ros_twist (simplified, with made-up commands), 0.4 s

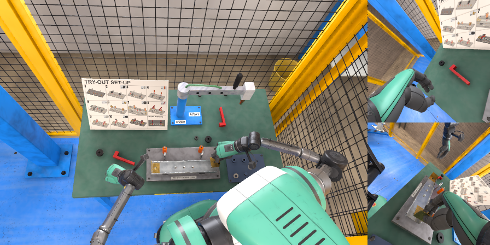R 301 -131 134, 3 7 -100, 35 93 7, 0, tips 15 40 124, 24 53 125, 6 54 125, -10 42 56, -22 42 51. L 407 329 171, 0 0 -100, -81 -58 0, 14, tips 15 -33 124, 23 -61 125, 7 -61 125, -10 -41 66, -21 -39 59. Base. Camera 54 286 1336, 37 -26 -89, -43 -90 8

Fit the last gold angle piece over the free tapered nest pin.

right_twist: {linear: {x: -0.018, y: 0.020, z: -0.030}, angular: {x: 0.00, y: -0.01, z: -0.08}}
right_gripper: {position: 0.000}
right_thumb: {thumb_x: 0.000, thumb_y: 0.000, thumb_z: 0.000}
right_index: {index_x: 0.000, index_y: 0.000, index_z: 0.000}
right_middle: {middle_x: 0.000, middle_y: 0.000, middle_z: 0.000}
right_ring: {ring_x: -0.002, ring_y: 0.004, ring_z: -0.003}
right_little: {little_x: 0.000, little_y: 0.000, little_z: 0.000}
left_twist: {linear: {x: 0.000, y: 0.000, z: 0.000}, angular: {x: 0.00, y: 0.00, z: 0.00}}
left_gripper: {position: 0.013}
left_thumb: {thumb_x: 0.000, thumb_y: 0.000, thumb_z: 0.000}
left_index: {index_x: 0.000, index_y: 0.000, index_z: 0.000}
left_middle: {middle_x: 0.000, middle_y: 0.000, middle_z: 0.000}
left_ring: {ring_x: 0.000, ring_y: 0.000, ring_z: 0.000}
left_little: {little_x: 0.000, little_y: 0.000, little_z: 0.000}
cmd_vel: {linear: {x: 0.000, y: 0.000}, angular: {z: 0.000}}
